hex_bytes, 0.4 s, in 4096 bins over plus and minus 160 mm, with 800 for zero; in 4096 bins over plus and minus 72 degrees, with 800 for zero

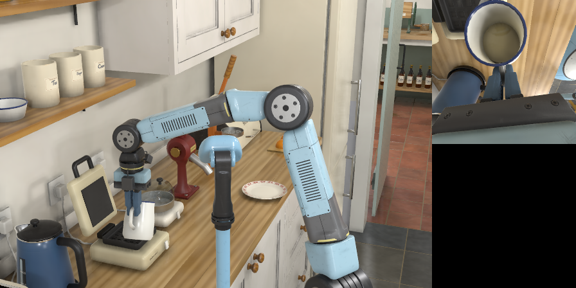R -241 721 1479, -1 100 -6, 98 0 -20, 11. Camera 1855, 0 33 94, 100 1 0

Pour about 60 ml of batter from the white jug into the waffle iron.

8B054880C80267D819FF2
